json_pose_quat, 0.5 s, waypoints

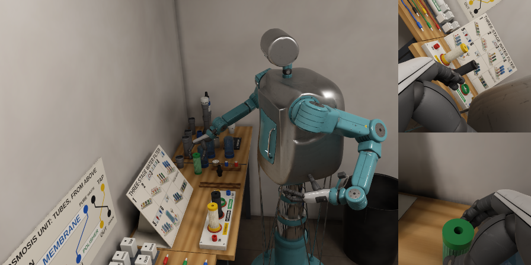R 405 -351 98, 28 48 -83, 87 -50 0, 49, tips 15 16 124, 24 80 125, 6 80 125. L 63 203 218, 24 -97 3, -91 -22 34, 96, tips 15 12 123, 21 -106 124, 4 -106 125. Base. Camera 556 1287 1017, -10 -90 -42, -98 15 -9
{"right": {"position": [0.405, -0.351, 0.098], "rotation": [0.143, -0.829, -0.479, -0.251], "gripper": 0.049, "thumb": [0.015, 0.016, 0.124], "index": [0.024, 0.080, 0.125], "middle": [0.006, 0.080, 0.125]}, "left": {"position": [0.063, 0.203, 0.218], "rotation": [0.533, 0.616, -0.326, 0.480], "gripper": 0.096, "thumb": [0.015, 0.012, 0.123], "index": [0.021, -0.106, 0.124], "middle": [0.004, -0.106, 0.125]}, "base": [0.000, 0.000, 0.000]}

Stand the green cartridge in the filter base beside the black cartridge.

{"right": {"position": [0.406, -0.349, 0.093], "rotation": [0.143, -0.829, -0.478, -0.251], "gripper": 0.051, "thumb": [0.015, 0.015, 0.124], "index": [0.024, 0.078, 0.125], "middle": [0.007, 0.078, 0.125]}}
